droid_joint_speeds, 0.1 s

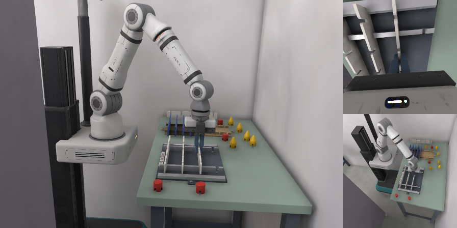R joints 28 23 115 -1 41 -118, 471 -219 38, 0 -2 -100, 100 1 0, 5. Torso joints 437. Camera 423 -1237 458, -6 96 -27, 100 6 2

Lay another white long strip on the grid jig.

[-0.01, -0.01, 0.01, 0.00, 0.00, 0.01, 1.00, 0.000]
